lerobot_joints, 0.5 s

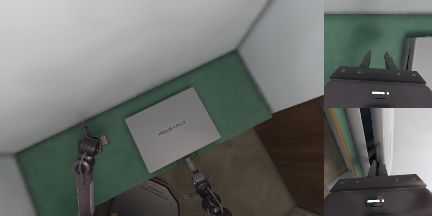R joints 63 52 -124 104 28 -6 -28, 469 -68 903, 58 70 -42, 27 32 91, 8. L joints -9 -5 24 123 -20 -104 39, 388 347 943, 13 12 -98, 70 -71 0, 39. Torso joints 829. Base. Camera 450 61 2110, 16 7 -98, 40 -91 0
{"right_j1.pos": 63.0, "right_j2.pos": 52.3, "right_j3.pos": -124.0, "right_j4.pos": 104.0, "right_j5.pos": 27.8, "right_j6.pos": -5.5, "right_j7.pos": -27.9, "right_grip.pos": 7, "left_j1.pos": -8.8, "left_j2.pos": -5.2, "left_j3.pos": 23.6, "left_j4.pos": 122.8, "left_j5.pos": -19.8, "left_j6.pos": -103.7, "left_j7.pos": 39.4, "left_grip.pos": 35, "t1.pos": 828.7, "forward.pos": 0.0, "left.pos": 0.0, "turn_left.pos": 0.0}

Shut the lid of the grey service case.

{"right_j1.pos": 61.9, "right_j2.pos": 51.7, "right_j3.pos": -124.0, "right_j4.pos": 102.7, "right_j5.pos": 28.3, "right_j6.pos": -5.1, "right_j7.pos": -27.8, "right_grip.pos": 4, "left_j1.pos": -8.8, "left_j2.pos": -5.2, "left_j3.pos": 23.6, "left_j4.pos": 122.9, "left_j5.pos": -19.8, "left_j6.pos": -103.7, "left_j7.pos": 39.4, "left_grip.pos": 35, "t1.pos": 828.7, "forward.pos": 0.1, "left.pos": -0.1, "turn_left.pos": 0.0}
